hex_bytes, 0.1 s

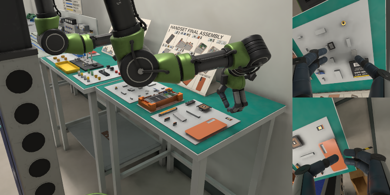R 283 434 811, 0 100 0, 37 0 -93, 10, tips 0 -14 129, 12 13 131, -12 13 131. L -85 480 1240, 3 99 -10, -25 11 96, 67, tips 0 42 141, 12 -43 145, -12 -42 144. Base. Camera 527, -1 43 90, 100 2 0

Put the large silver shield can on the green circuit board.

800800800800800800EB58008008008008008008008008007F681C8077E77FE7BBA3C8007E37FC80083C7CF80082C7EF800800800
